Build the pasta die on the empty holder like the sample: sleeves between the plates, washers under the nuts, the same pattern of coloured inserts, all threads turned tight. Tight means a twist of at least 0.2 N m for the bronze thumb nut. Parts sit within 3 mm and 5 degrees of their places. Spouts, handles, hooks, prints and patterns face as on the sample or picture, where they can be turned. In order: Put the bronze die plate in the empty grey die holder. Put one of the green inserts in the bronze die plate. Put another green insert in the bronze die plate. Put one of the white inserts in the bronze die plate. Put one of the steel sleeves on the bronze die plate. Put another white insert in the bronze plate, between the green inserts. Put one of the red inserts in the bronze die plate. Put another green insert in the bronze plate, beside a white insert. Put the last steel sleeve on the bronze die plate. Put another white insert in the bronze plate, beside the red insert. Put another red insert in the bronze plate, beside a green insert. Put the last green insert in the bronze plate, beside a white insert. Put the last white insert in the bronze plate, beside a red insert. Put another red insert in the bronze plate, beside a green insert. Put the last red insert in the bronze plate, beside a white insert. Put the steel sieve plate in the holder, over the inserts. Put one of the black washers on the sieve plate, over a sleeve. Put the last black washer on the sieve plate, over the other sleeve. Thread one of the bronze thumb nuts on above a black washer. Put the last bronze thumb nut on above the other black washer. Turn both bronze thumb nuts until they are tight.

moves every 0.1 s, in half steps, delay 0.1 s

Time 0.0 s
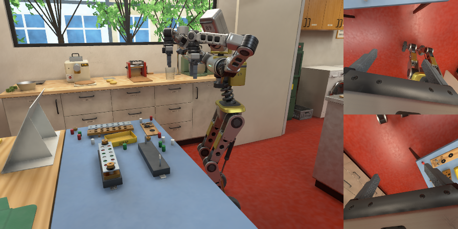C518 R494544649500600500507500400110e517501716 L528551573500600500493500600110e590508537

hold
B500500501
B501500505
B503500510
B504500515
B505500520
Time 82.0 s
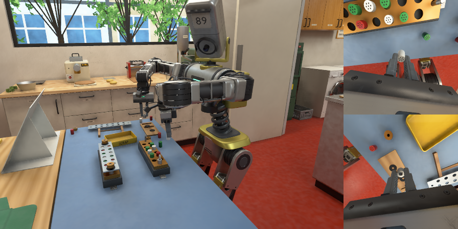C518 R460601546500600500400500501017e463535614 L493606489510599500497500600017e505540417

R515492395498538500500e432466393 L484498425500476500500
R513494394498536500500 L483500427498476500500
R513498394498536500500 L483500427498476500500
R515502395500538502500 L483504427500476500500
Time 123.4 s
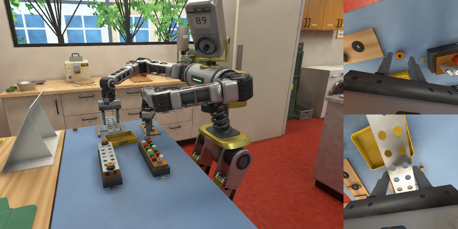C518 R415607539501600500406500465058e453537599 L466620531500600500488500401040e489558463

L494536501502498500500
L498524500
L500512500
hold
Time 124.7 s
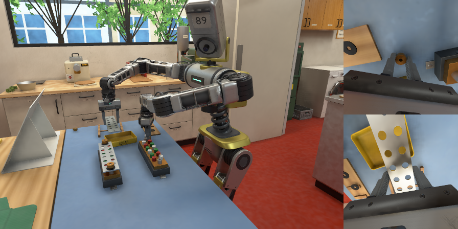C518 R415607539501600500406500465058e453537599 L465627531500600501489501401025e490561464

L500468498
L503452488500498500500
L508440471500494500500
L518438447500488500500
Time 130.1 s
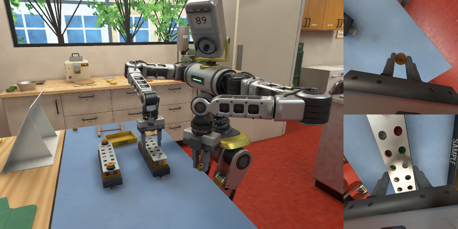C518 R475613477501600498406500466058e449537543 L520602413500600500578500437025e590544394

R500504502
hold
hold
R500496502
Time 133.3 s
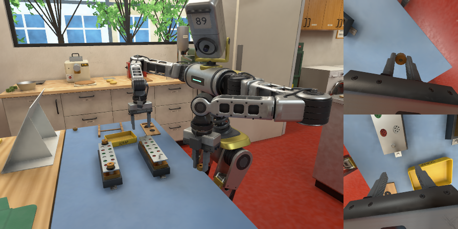C518 R457606523500600499407500463068e451533593 L520602413500600500578500437025e590545394

R488504600502498498500
R492504599
R496506600
R498508600
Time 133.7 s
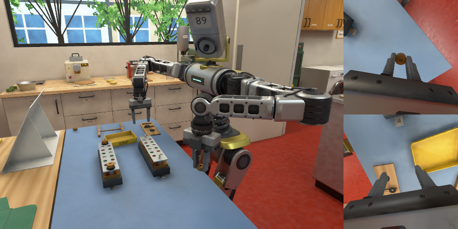C518 R456607545501600499408500462068e464537615 L520602413500600500578500437025e590544394

R503510599502498500500
R507512600
R511514599
R510518584
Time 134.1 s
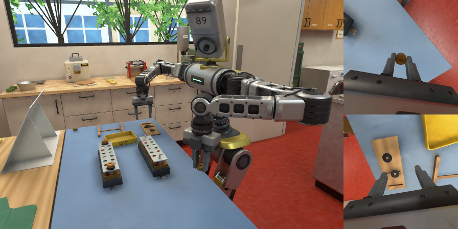C518 R457609567501600499408500461068e486545633 L520602413500600500578500437025e590544394

R508522557
R505518532
R501508513
hold
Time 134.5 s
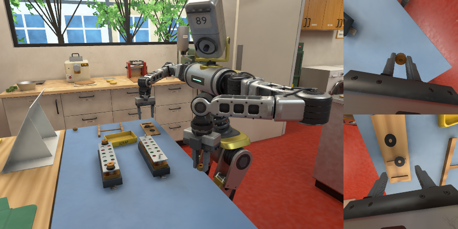C518 R458613576501600500408500461068e496548637 L520602413500600500578500437025e590544394

hold
R503510495500500500475
R507520489
R507528487
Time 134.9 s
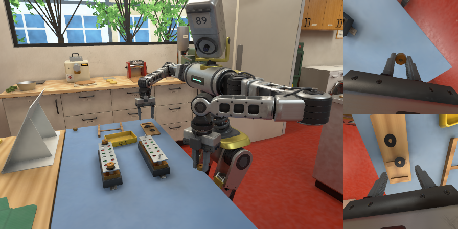C518 R459615574501600500408501461042e494548636 L520602413500600500578500437025e590544394

R505534487
R504538493
R500534498
R500524500500500502500
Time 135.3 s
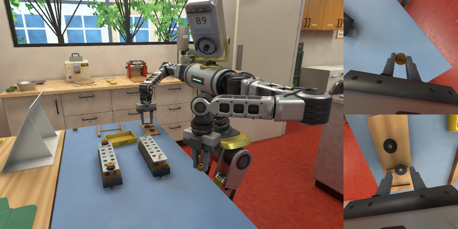C518 R460623573501600500408501461043e490547635 L520602413500600500578500437025e590544394

R500516500
R500508500
hold
hold
R500502500500500500480
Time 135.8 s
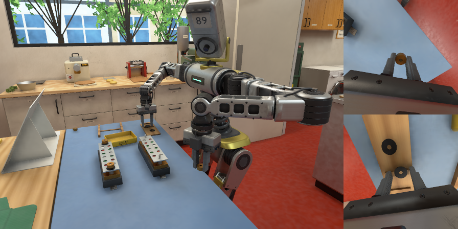C518 R460625573500600500408500461043e490547634 L520602413500600500578500437025e590544394

hold
hold
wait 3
R500494502
R500482502
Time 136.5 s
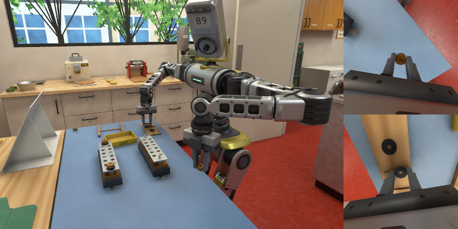C518 R460625573500600500408500461031e490547634 L520602413500600500578500437025e590544394

R498462491
R495440474500502500500
R494432452500508500500
R492438426500512500500
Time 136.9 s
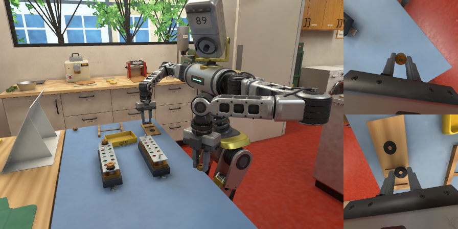C518 R459614569500600500407500462031e486546633 L520602413500600500578500437025e590544394

R489450410500514500500
R491462400500516500500e400458425
R497472395500518500500e403458409
R503478394500518500500e415460401
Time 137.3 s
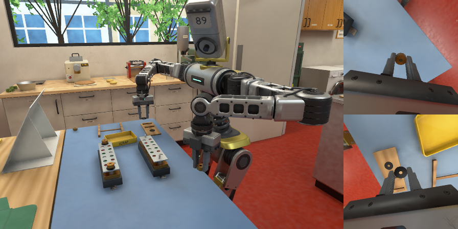C518 R457604549500600501404500473031e465537616 L520602413500600500578500437025e590544394

R509484393498518500500
R514488392498518500500
R519494394498520500500
R525500395498520500500
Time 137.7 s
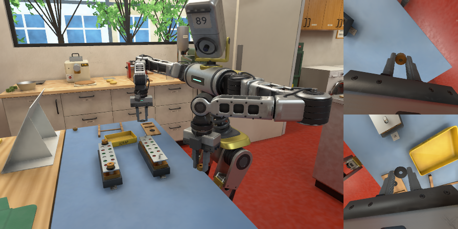C518 R460601525500600500401500487031e450532592 L520602413500600500578500437025e590544394

R526506410498516500500e473494398
R521510435500512500500e486494425
R512510464498508500500 L500500500
R505506487
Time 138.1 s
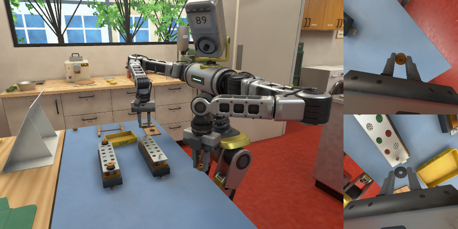C518 R464602507500600500400500499031e446531575 L520602413500600500578500437025e590545394

hold
hold
hold
R500508492502500500500
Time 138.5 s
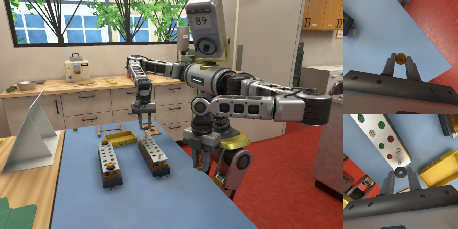C518 R465603506501600499400501499031e446531575 L520602413500600500578500437025e590545394

R500518484
R499522485
R498522491500500502500
R500520498
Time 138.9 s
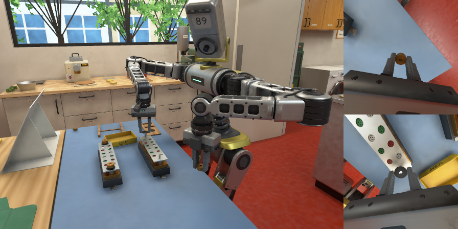C518 R465607503500600500400500499031e446534570 L520602413500600500578500437025e590545394

R500516500
R500510500
hold
hold
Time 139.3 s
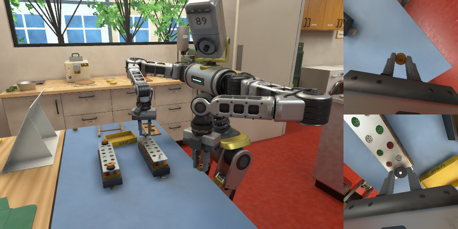C518 R465609503500600500400500499031e445535570 L520602413500600500578500437025e590545394

hold
R500506500
R500514500
R500516500
R500510500
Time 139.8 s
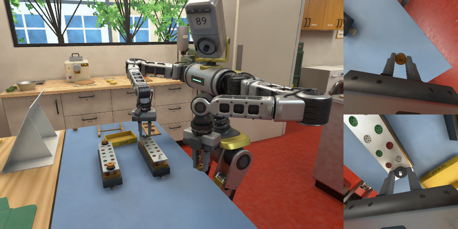C518 R465612503500600500400500499031e445536570 L520602413500600500578500437025e590545394

R500504500
hold
hold
R500500500500500500510
R500498500500500500508
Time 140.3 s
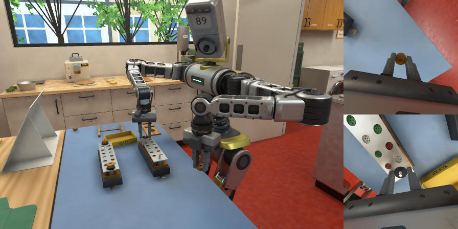C518 R465612503500600500400500499031e445536569 L520602413500600500578500437025e590545394

R500488500
R499478506500496500500
R501478533498476500500
R500482564496452499500
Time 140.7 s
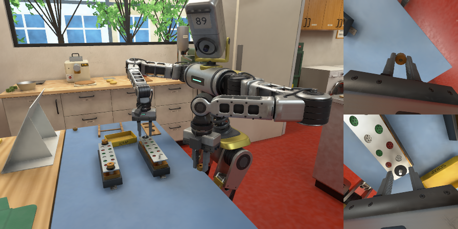C518 R465609505500600500400500496039e446535574 L520602413500600500578500437025e590545394

R499488586496436499500
R501494597497430497500e531498611
R505500599497428495500e542504616
R505502599495426495500e555514613
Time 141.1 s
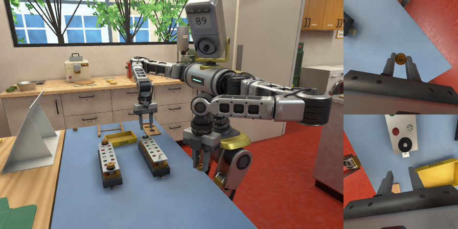C518 R465607524502600497414500449039e453535598 L520602413500600500578500437025e590544394

R503506599497426495500
R503510599497426495500
R503516599499426496500
R501522597499428496500
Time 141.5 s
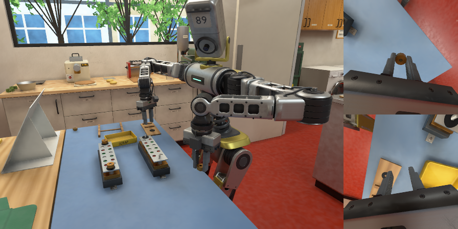C518 R466609546507600496454500411039e469540621 L520602413500600500578500437025e590544394

R502528572499446496500
R503530544500468498500
R500518520502484498500
R499506506
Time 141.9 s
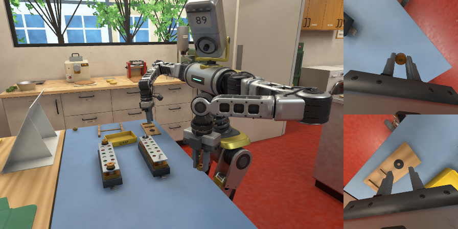C518 R466614560511599499487500401039e479544629 L520602413500600500578500437025e590544394

hold
hold
R506508499500500502504
R513518499
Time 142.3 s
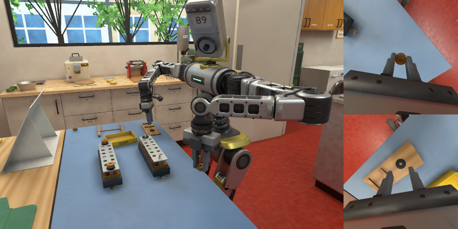C518 R466615560511599499488501401040e479544628 L520602413500600500578500437025e590544394

R515530497
R513536497
R506536499
R502534500
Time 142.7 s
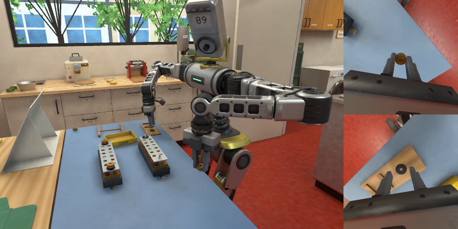C518 R469622560510599499488500401043e477545627 L520602413500600500578500437025e590544394

R500526500
R500516500
hold
hold
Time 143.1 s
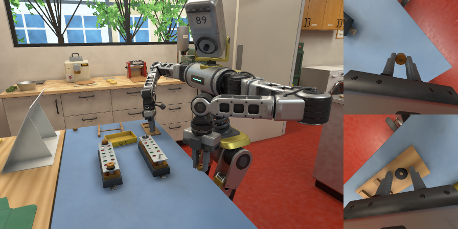C518 R469626560510599499488500401043e476546626 L520602413500600500578500437025e590544394

R500502500500500500480
hold
hold
hold
